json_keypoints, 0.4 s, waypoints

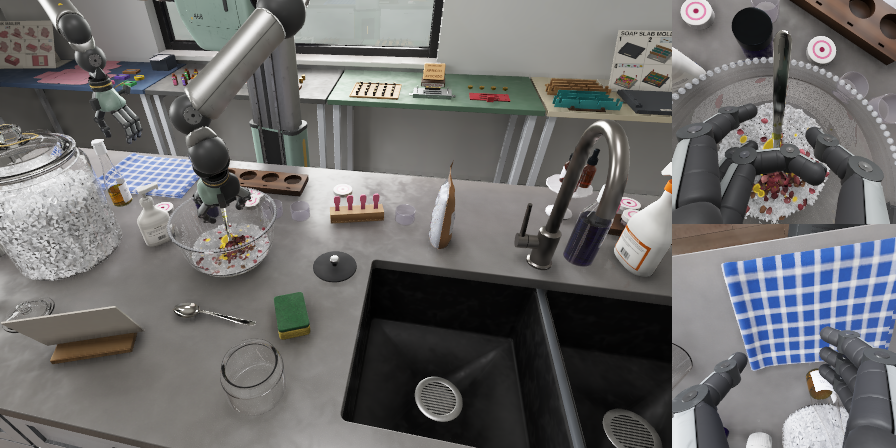R 398 -242 1057, 0 0 -100, -22 98 0, 78, tips 0 -50 145, 23 46 147, 0 46 147, -23 47 147. L 536 301 1026, -34 -33 -88, -72 70 2, 0, tips 0 33 145, 23 -36 147, 0 22 97, -23 -36 147. Base. Camera 1113 936 1597, -69 -38 -62, -47 88 -3
{"right": {"points": [398.1, -242.6, 1177.3, 409.2, -290.3, 1057.2, 387.4, -194.5, 1057.4], "thumb": [0.0, -49.5, 144.7], "index": [23.0, 46.3, 146.9], "middle": [0.0, 46.4, 146.6], "ring": [-23.0, 46.5, 146.9]}, "left": {"points": [577.4, 340.6, 1131.4, 529.3, 308.1, 1025.9, 543.6, 294.1, 1025.6], "thumb": [0.0, 32.9, 145.1], "index": [23.0, -36.5, 147.0], "middle": [0.0, 21.6, 97.2], "ring": [-23.0, -36.4, 146.8]}, "base": [0.0, 0.0, 0.000]}

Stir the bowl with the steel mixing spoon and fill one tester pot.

{"right": {"points": [398.1, -242.1, 1177.3, 409.3, -290.0, 1057.3, 387.4, -194.0, 1057.3], "thumb": [0.0, -49.1, 144.7], "index": [23.0, 46.0, 146.8], "middle": [0.0, 46.8, 146.6], "ring": [-23.0, 46.2, 146.7]}, "left": {"points": [564.4, 334.3, 1097.6, 518.1, 301.2, 991.5, 532.6, 287.5, 991.3], "thumb": [0.0, 31.9, 145.4], "index": [23.0, -36.1, 147.0], "middle": [0.0, 21.6, 97.8]}, "base": [0.2, -0.1, 0.000]}
